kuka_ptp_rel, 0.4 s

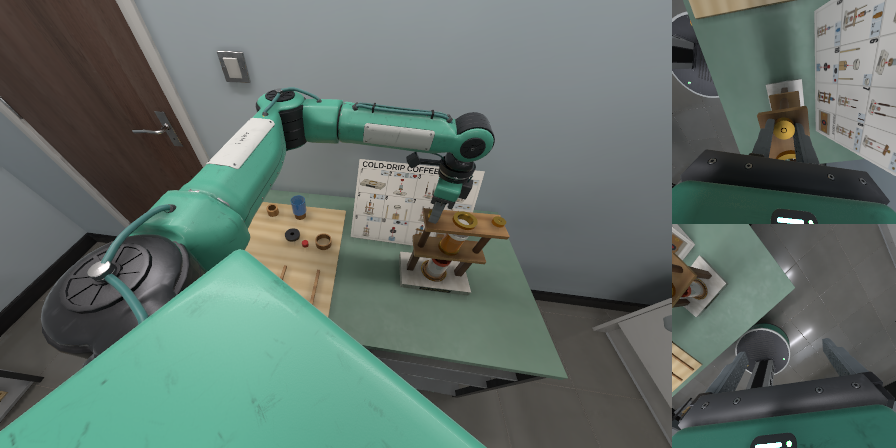R joints 110 64 -96 118 -77 96 -125, 487 -313 1148, 0 0 -100, 0 -100 0, 110. L joints 91 30 -90 96 91 -90 167, 598 101 1042, 0 -1 -100, 98 19 0, 29. Torso joints 688. Base. Head 38 49. Camera 117 47 1475, 51 41 -76, 62 -78 0

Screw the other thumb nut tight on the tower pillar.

R: PTP_REL {A1 -0.27, A2 0.06, A3 -0.15, A4 0.11, A5 -0.29, A6 -0.29, A7 -0.01}
L: PTP_REL {A1 -0.31, A2 -0.18, A3 -0.15, A4 -0.16, A5 -0.20, A6 0.19, A7 -6.68}
L: GRIP(0.0)
SET_torso({t1 2.9})
